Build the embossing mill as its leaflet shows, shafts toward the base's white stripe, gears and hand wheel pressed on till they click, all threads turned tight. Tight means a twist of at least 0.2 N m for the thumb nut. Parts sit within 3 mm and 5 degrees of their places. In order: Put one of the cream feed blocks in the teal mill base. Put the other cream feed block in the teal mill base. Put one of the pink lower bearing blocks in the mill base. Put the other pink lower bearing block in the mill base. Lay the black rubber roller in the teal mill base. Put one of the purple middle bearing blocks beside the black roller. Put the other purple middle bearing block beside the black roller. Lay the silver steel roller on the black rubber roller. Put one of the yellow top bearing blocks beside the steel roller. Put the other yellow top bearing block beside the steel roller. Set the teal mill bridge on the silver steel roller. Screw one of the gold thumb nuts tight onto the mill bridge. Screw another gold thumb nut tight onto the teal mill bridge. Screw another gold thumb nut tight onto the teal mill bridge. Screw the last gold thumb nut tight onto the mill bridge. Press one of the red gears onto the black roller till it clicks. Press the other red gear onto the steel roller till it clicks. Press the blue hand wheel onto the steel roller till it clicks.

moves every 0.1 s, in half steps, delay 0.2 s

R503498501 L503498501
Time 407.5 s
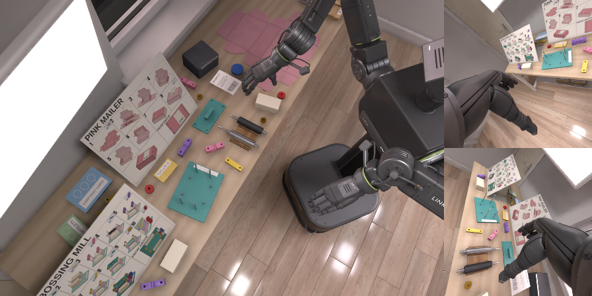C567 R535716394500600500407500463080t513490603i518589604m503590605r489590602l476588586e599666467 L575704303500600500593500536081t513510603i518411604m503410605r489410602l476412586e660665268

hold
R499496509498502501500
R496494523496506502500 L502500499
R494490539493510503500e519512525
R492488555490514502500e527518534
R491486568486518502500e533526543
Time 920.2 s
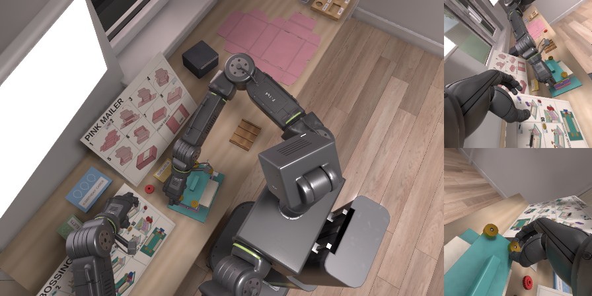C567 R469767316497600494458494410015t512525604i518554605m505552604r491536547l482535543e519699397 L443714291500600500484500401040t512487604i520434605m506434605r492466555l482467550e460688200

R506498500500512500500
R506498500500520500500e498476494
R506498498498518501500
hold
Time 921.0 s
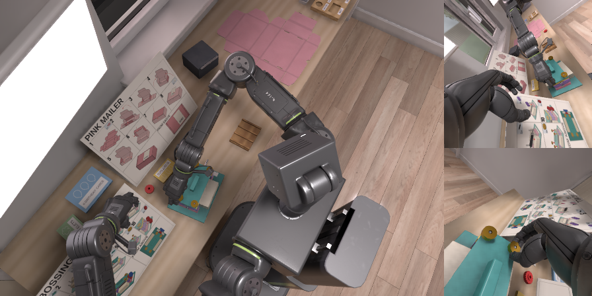C567 R469767316497600495449494414015t511525604i518554605m505552604r491536547l482535543e519696396 L444714291500600500484500401040t512487604i520434605m506434605r492466555l482467550e460688200

R504498500
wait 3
Rt508529487i499482493m499487494
Rt503513496i500492498m500494498
Rt500499500i499500500m500501500
Rt500499500i499501500
Rt500499500i499502500m500501500
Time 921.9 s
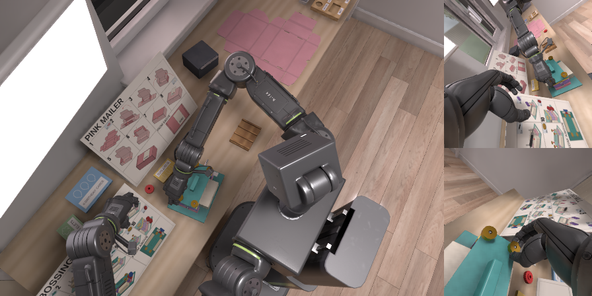C567 R469767316497600495449494414015t511525604i520554605m505552604r491536547l482535543e519696396 L444714291500600500484500401040t512487604i520434605m506434605r492466555l482467550e460688200

Rt501499500i499502500m500502500
Rt501496500i499504500m500504500r500500501
Rt502491500i501507500m500509500l501498502
Rt502493501i502505500m500509501r500498505l500498504
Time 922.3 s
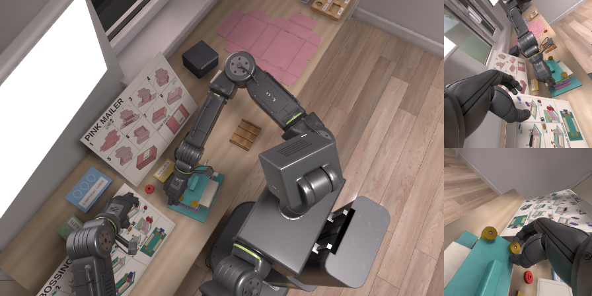C567 R469766316497600495448494415021t510522604i518557605m505555604r491536547l482535543e519696396 L444714291500600500484500401040t512487604i520434605m506434605r492466555l482467550e460688200

Rm500504501r500499503
Rt502497501r501498504l500500502
Rr501498503l501500501
Rt501498500r500499503l501500501
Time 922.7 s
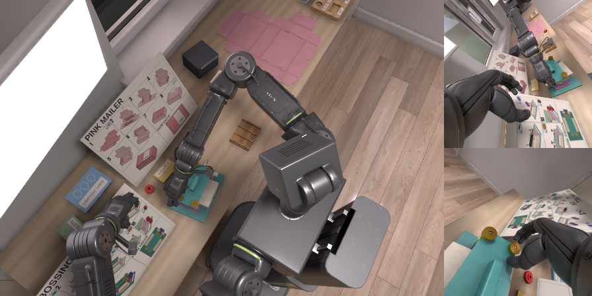C567 R469766316497600495448494415034t512516605i520563606m505563605r491534551l481533546e519696396 L444714291500600500484500401040t512487604i520434605m506434605r492466555l482467550e460688200

Rl500500501
Rl500500501
Rt501499500r500501501l500500501
Rl500500501
R504488498500494500500r500501501l500500501
R504474498500488500500r500500501l501500502
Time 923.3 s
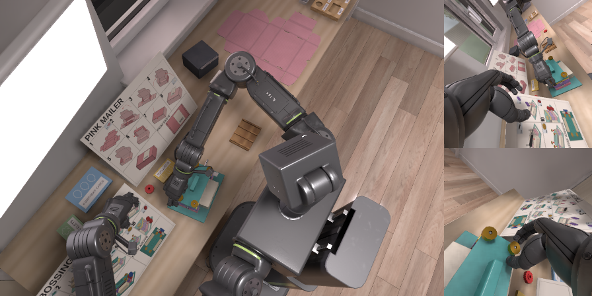C567 R469766316497600495449494415035t513515604i520563606m505563605r492533555l482533548e519696396 L444714291500600500484500401040t512487604i520434605m506434605r492466555l482467550e460688200

R503472501501474502500t500501500
R503482501500460500500
R503492501500450500500t499501500
R502496499498448501500
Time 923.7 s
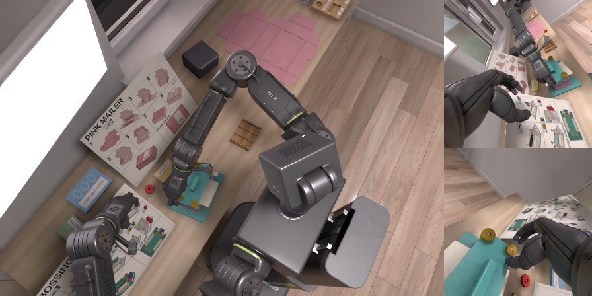C567 R469763316497600495457494410035t513515605i520563606m505563605r492534556l482533550e519695396 L444714291500600500484500401040t512487604i520434605m506434605r492466555l482467550e460688200

R502498499498448501500
R502498499500446500500
R502498499500446500500e478530479
R501498502500446500500
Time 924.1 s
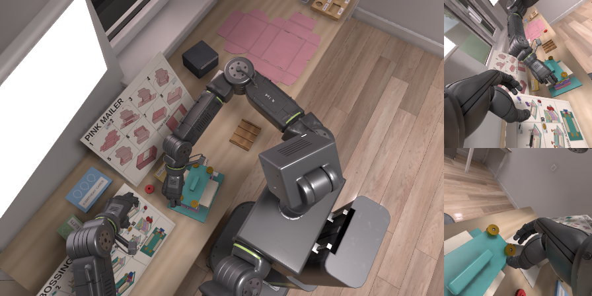C567 R469762316499600494488494401034t513516605i520563606m505563605r492534556l482533550e518704396 L444714291500600500484500401040t512487604i520434605m506434605r492466555l482467550e460688200

R500498500500448500500
R503498501500448500500
R503498501500452500500
R503498501500456500500
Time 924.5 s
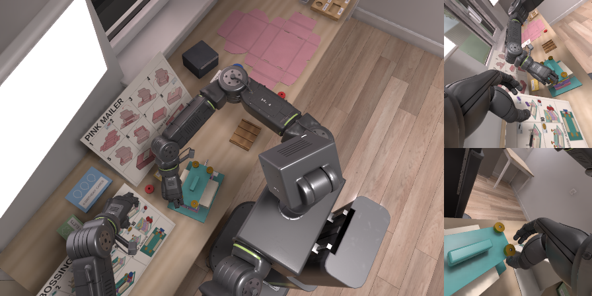C567 R469762316501600494521494402034t513516605i520563606m505563605r492534556l482533550e514709392 L444714291500600500484500401040t512487604i520434605m506434605r492466555l482467550e460688200

R502498499500468500500
hold
hold
hold
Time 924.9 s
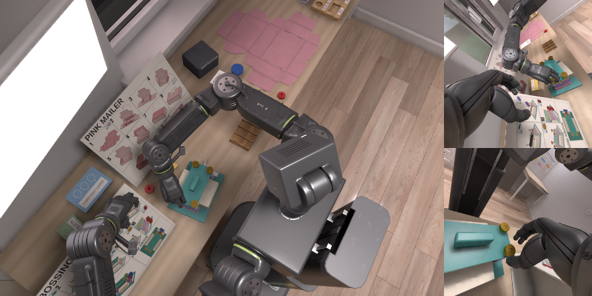C567 R469762316503600494544494410034t513516605i520563606m505563605r492534556l482533550e510712387 L444714291500600500484500401040t512487604i520434605m506434605r492466555l482467550e460688200

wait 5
R503508503e500498500
R505518502501502502500
R505524502
R504524500
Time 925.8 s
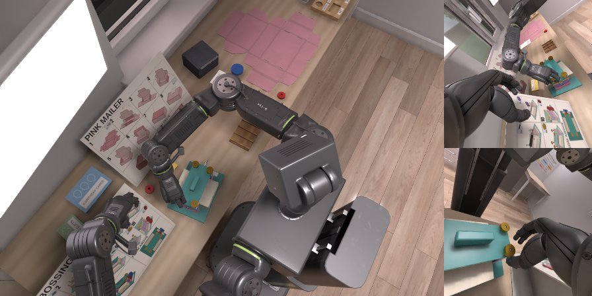C567 R469762316503600494545494411034t513516605i520563606m505563605r492534556l482533550e510712386 L444714291500600500484500401040t512487604i520434605m506434605r492466555l482467550e460688200

hold
R503506501
hold
hold
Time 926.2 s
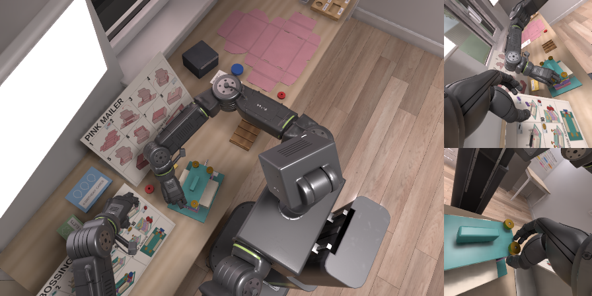C567 R469766316502600495544495410034t513516605i520563606m505563605r492534556l482533550e510713386 L444714291500600500484500401040t512487604i520434605m506434605r492466555l482467550e460688200

hold
Rt500505500i500494500m500495500
hold
Rt500505500i500494500m500495500
Rt500504500i500494500m500495500
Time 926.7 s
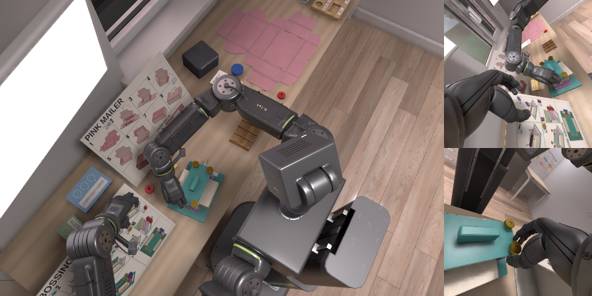C567 R469767316502600495544495410029t513518605i520560606m505560605r492534556l482533550e510713387 L444714291500600500484500401040t512487604i520434605m506434605r492466555l482467550e460688200

Rt500504500i500496500m500495500
Rt500505500i500500499m500500499
Rt500505500m500501499
Rt501512496i499490497m500492497r500500499l500500499
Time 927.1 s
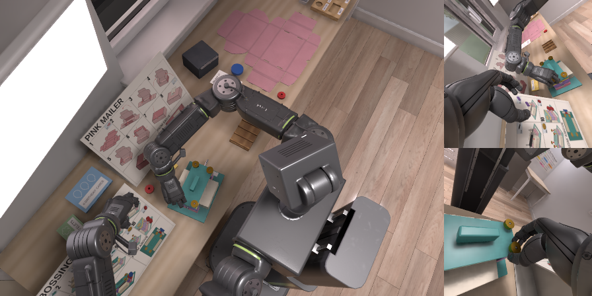C567 R470767316502600495544494410020t513523605i520555606m505556606r492534556l482533550e510713387 L444714291500600500484500401040t512487604i520434605m506434605r492466555l482467550e460688200

Rt503525490i498482495m499484494r500500497l500500498
Rt504533482i497477492m499478490
Ri496480492m499480491l501500498
Rt505534482r500500498l501500498
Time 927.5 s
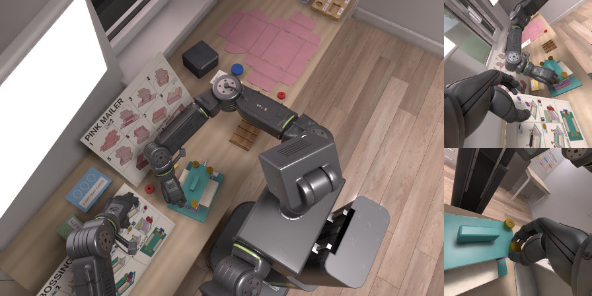C567 R469767316502600495544495410016t513525604i521553605m505555605r492534554l482533549e510713387 L444714291500600500484500401040t512487604i520434605m506434605r492466555l482467550e460688200

Rr500500498
Ri497480492r500500498l500500498
hold
Rr500500498l500500498
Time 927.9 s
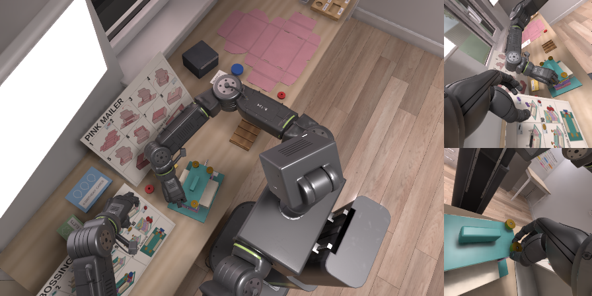C567 R470767316502600495544495410014t511526604i519553605m500553605r492533552l483533547e510713387 L444714291500600500484500401040t512487604i520434605m506434605r492466555l482467550e460688200

hold
hold
R504498498499512498500i493480491r500501498l500501499
R504498498499522498500
R504498498499530498500
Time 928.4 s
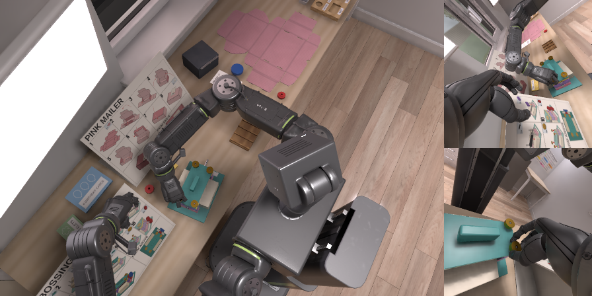C567 R469767316502600495544495410012t513527604i523551605m500552604r492533550l482533545e510713387 L444714291500600500484500401040t512487604i520434605m506434605r492466555l482467550e460688200

R504498498500530500500
R504498498500520500500t506534482i490483491m504483491r499501499l500501499
R504498498500510500500
hold
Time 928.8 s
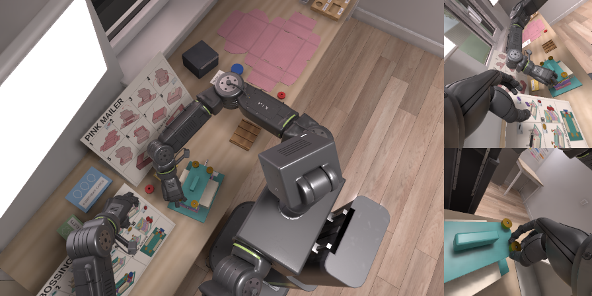C567 R469767316502600495530494405010t511526604i526548604m500552604r492534548l482534544e512713389 L444714291500600500484500401040t512487604i520434605m506434605r492466555l482467550e460688200

Rt509534482i492482491m505482490r500501499
hold
R499498498500502500500
R502498499500508500500t509534482i493480490m501482491r500501500
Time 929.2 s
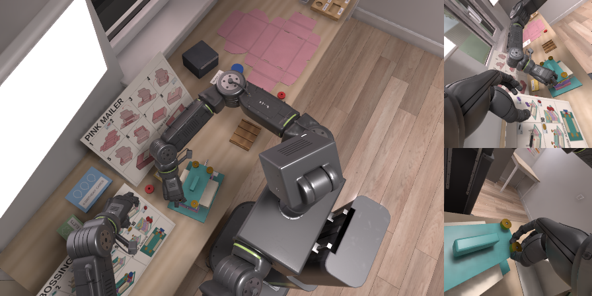C567 R470767316502600495526494404011t509526604i524548604m500552605r491535547l482535543e513713390 L444714291500600500484500401040t512487604i520434605m506434605r492466555l482467550e460688200

R504498500500516500500e509488511
R503498501500522500500
R500498500500524500500t512535481i496480490
hold
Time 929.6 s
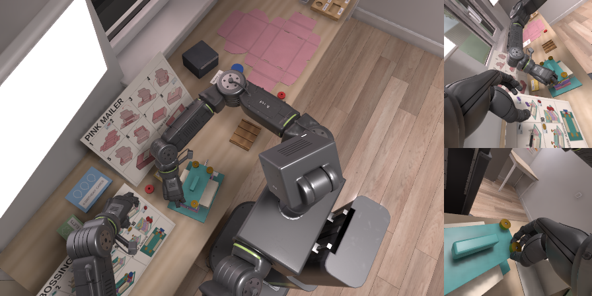C567 R470767316502600494522494403013t508526604i520550605m503554605r492536547l482535543e514712391 L444714291500600500484500401040t512487604i520434605m506434605r492466555l482467550e460688200

R497498499501510502500
hold
Rt515534481m501479489
hold
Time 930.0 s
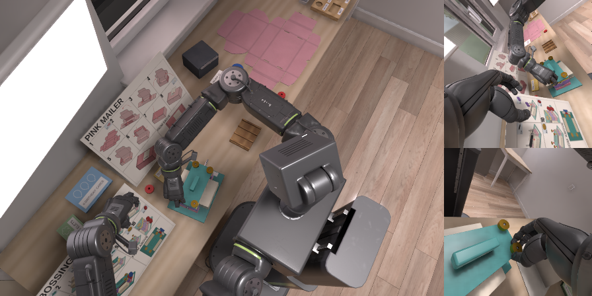C567 R470767316502600494512494401013t507526603i521550605m503555606r492536547l482535543e515711393 L444714291500600500484500401040t512487604i520434605m506434605r492466555l482467550e460688200

R498498501500502500500
R500498500500512500500
R503498501500520500500t515535481m500480490
R503498501501520502500
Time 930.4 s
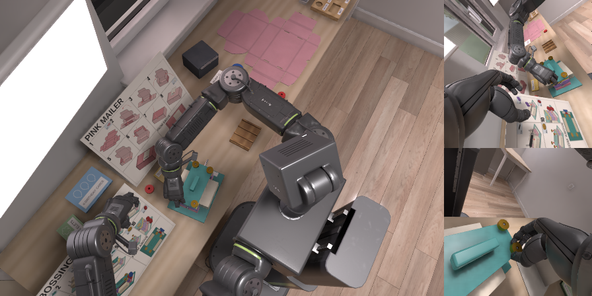C567 R470767316501600494511494401013t508526603i521550605m504555606r492536547l482535543e515711393 L444714291500600500484500401040t512487604i520434605m506434605r492466555l482467550e460688200

hold
Rt516535480m496482491
Rt517535480m496480490
hold
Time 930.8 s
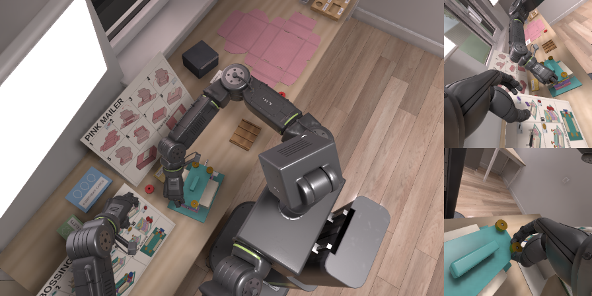C567 R470767316500600494501494400014t508526603i522550605m508556606r492536547l482535543e516709394 L444714291500600500484500401040t512487604i520434605m506434605r492466555l482467550e460688200

R502498499500502500500m498478489
R502498499500512500500
R503498501500522500500
hold
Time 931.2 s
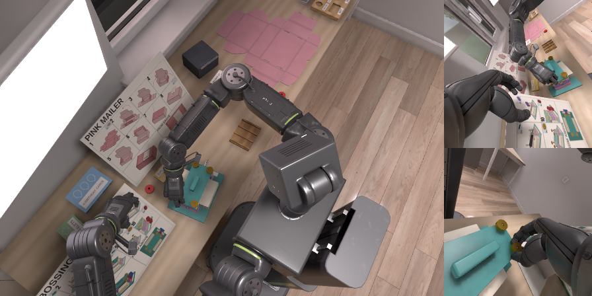C567 R470767316500600494501494400014t508526603i521550605m505556606r492536547l482535543e517709395 L444714291500600500484500401040t512487604i520434605m506434605r492466555l482467550e460688200

R500498500498512501500t517535480m503478489
R500498500
Rt495522488i497485493m502480490
Rt491510495i497484493m500482490
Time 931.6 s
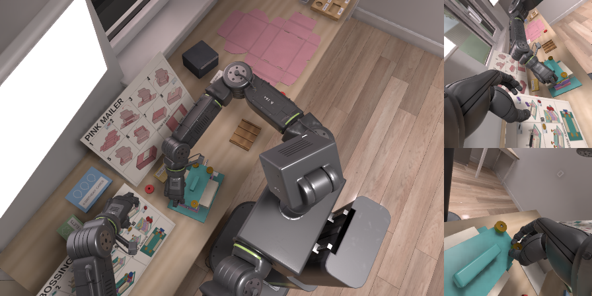C567 R471767316500600494492494400000t523538600i520547604m502554605r492536547l482535543e518708396 L444714291500600500484500401040t512487604i520434605m506434605r492466555l482467550e460688200

Rm498483491
R504498505t492509495i497482492m497483491
Rt491511494
R502500504500500500500i496483492m501482491
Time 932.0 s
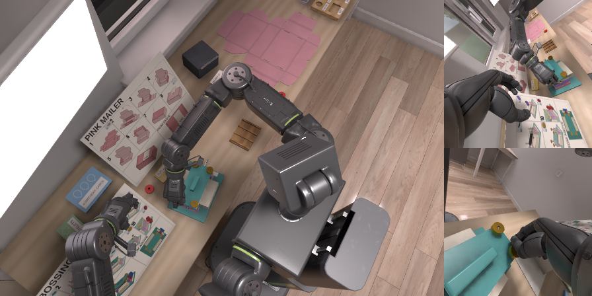C567 R470767314500600493491493401000t527549595i521547604m503549604r492536547l482535543e518708396 L443714290500600500484500401040t512487604i520434605m506434605r492466555l482467550e460688200

Ri497482492m498483491
Rt492511493
Rt493511492m499484491
Ri496482493m499483491
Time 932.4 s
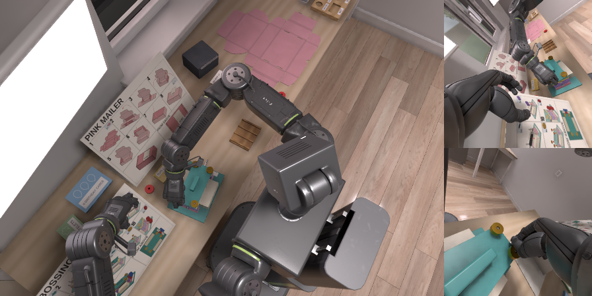C567 R470767314500600493491493401000t526549595i519546604m505547604r492536547l482535543e517708395 L443714290500600500484500401040t512487604i520434605m506434605r492466555l482467550e460688200

Rt497511491i496483493
Rt495504496i496490497m500490494r500500501l500500501
Rt490487503i497506502m501503499r500497503l501499504
R504500509t490471506i498518503m501514500r500498507l500499504
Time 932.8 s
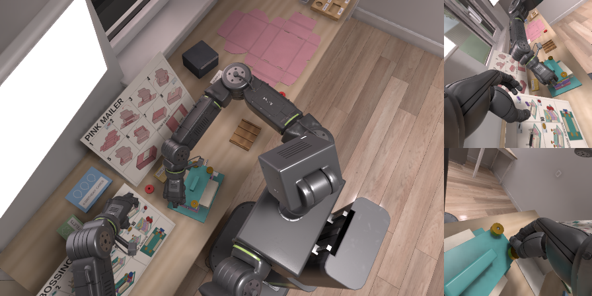C567 R470767314500600493491493401000t529546596i522544605m504547605r492536547l482535543e517708395 L444714290500600500484500401040t512487604i520434605m506434605r492466555l482467550e460688200

Rt493471505i500518502m502515500r500499504l501498505
Rt490473506i500516501m501513500r500500502
Rt489476504i500506499m501505500r500500502
Rt492491502m500500501l500500501
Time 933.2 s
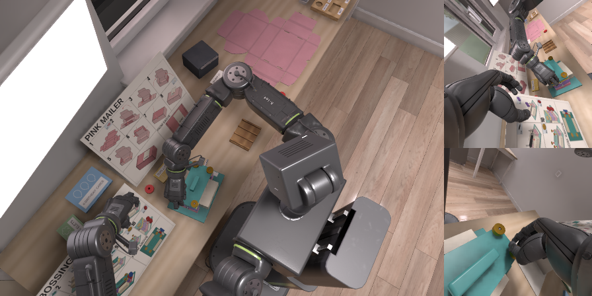C567 R471766315500600493491493401015t523531599i519559608m505559605r492534552l482533547e518708396 L444714291500600500484500401040t512487604i520434605m506434605r492466555l482467550e460688200

Rt497500501i501498498m500498500l500500501
Rt499504501r500500502
Rt500505501
Rt500505501r500500501
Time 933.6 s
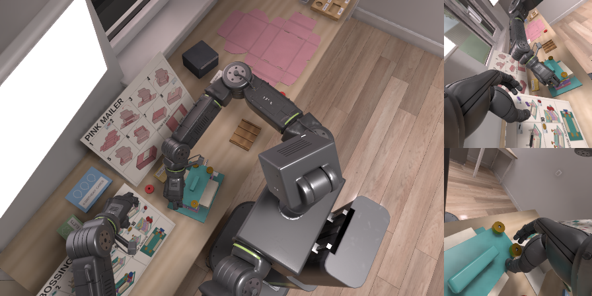C567 R470767315500600493491493401040t512511603i519564607m505563606r492534554l482533550e518708395 L444714291500600500484500401040t512487604i520434605m506434605r492466555l482467550e460688200

Rt499505501i500499499
Rt499505501
hold
hold
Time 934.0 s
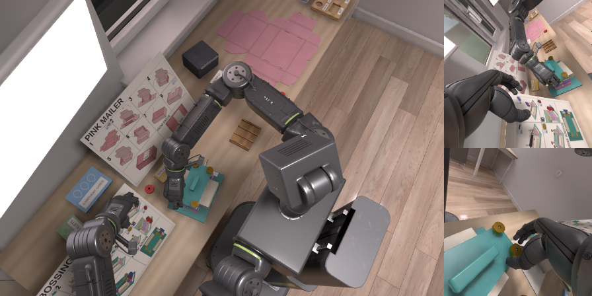C567 R470766315500600494491494401035t512515605i520563605m505562605r492534556l482532550e517708395 L444714291500600500484500401040t512487604i520434605m506434605r492466555l482467550e460688200

R502486504500494500500t500504500
R501474508500486500500
R499472509500472500500t501500499
R500484504500460500500t501498499
R498492501500452500500
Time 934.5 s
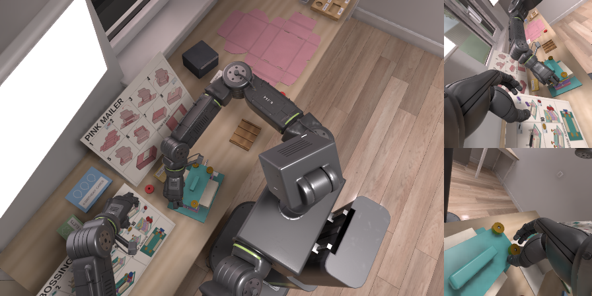C567 R470764316500600494494494400031t512519605i520562605m505562605r492534556l482532550e517708395 L444714291500600500484500401040t512487604i520434605m506434605r492466555l482467550e460688200

R499498498500450500500t500498500e469512465
R499498498500452500500
R499498498500458500500
R500498500500472500500
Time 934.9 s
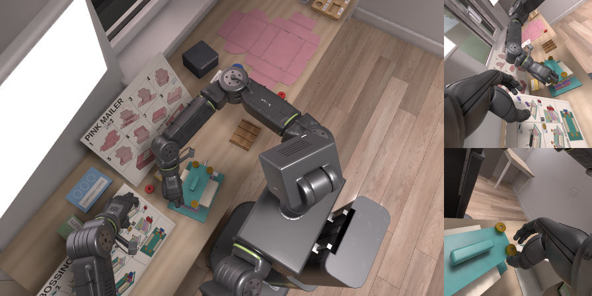C567 R470762316502600494521494402032t513517604i520562605m505562605r492534556l482532550e514710392 L444714291500600500484500401040t512487604i520434605m506434605r492466555l482467550e460688200

hold
hold
hold
hold
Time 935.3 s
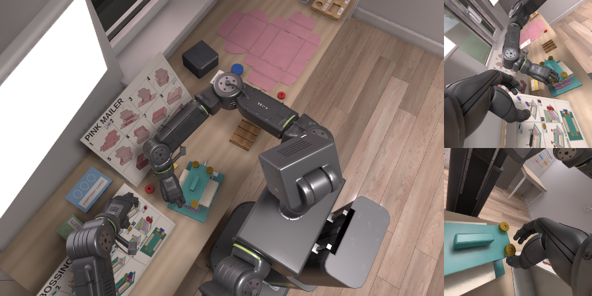C567 R469762316503600495540494408033t513516604i520562605m505562605r492534556l482532550e510711387 L444714291500600500484500401040t512487604i520434605m506434605r492466555l482467550e460688200

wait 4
R504508500
R506516500499500503500
R506522500
R504520500
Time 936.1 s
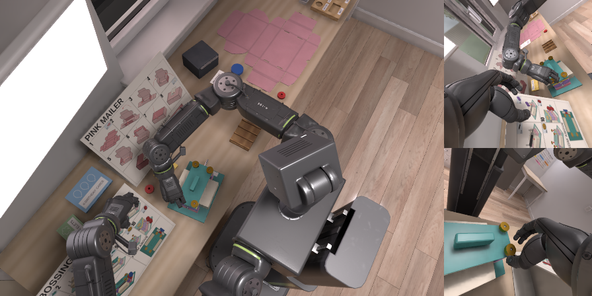C567 R469763316503600495540494408033t513516604i520562605m505562605r492534556l482532550e510711387 L444714291500600500484500401040t512487604i520434605m506434605r492466555l482467550e460688200

R502514499
R502506499
hold
hold
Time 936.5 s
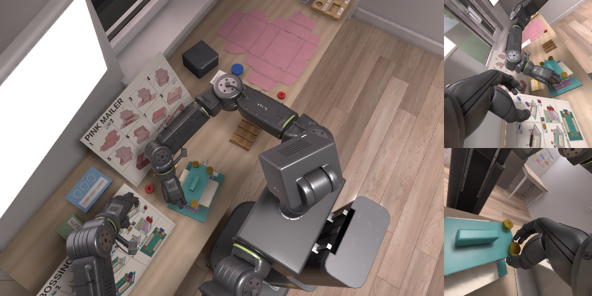C567 R470766316502600494540494408033t513516604i520562605m505562605r492534556l482532550e511714387 L444714291500600500484500401040t512487604i520434605m506434605r492466555l482467550e460688200

Rt500503500i500498500m500498500
Rt500505500i500496500m500495500
Rt500505500
Rt500504500i500496500m500495500
Rt500504500i500496500m500495500
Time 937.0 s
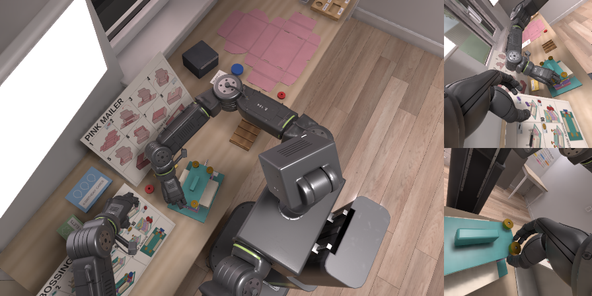C567 R470767316502600494540494408029t513519604i520560605m505560605r492534556l482532550e511714387 L444714291500600500484500401040t512487604i520434605m506434605r492466555l482467550e460688200

Rt500504500i500496500m500495500
Rt500499500i500496500m499500500
Ri500496500m500501500
Rt500509498i500498499m500495498
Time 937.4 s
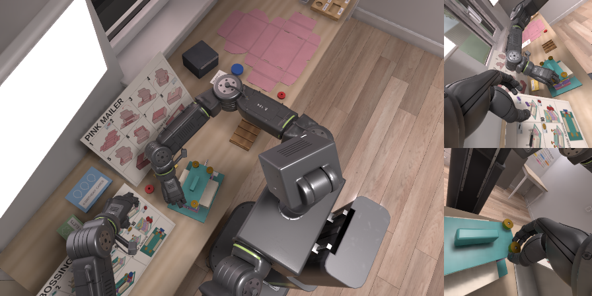C567 R470767316502600494540494408021t513522605i520555605m505556606r492534556l482532550e511714387 L444714291500600500484500401040t512487604i520434605m506434605r492466555l482467550e460688200

Rt502523493i499491497m500488496r500500498l500501498
Rt502524491i498490496m499488495l501500498
Rt503524491i498489497m499487495r500500497l501500498
Rt504527489i498488496m499486494l501500498
Rt505530486i498486494m500484492r500500498l500500498
Rt505533483i498484493m500482491r500500498l500500498
Rt505535482r500500498l500500498
Rr500500498
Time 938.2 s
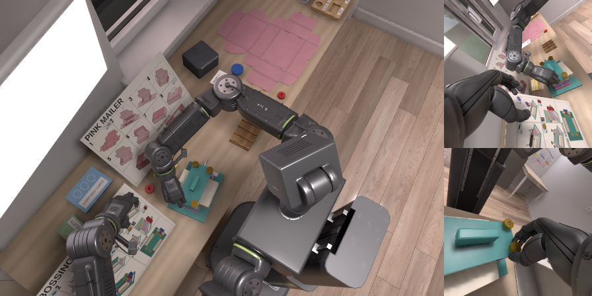C567 R470767316502600494540494409016t512525604i520553605m506554605r492534552l483533546e511714387 L444714291500600500484500401040t512487604i520434605m506434605r492466555l482467550e460688200

Rt505535482r500500498l500501498
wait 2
Rm496482491r500501499l500501499
R504498500
hold
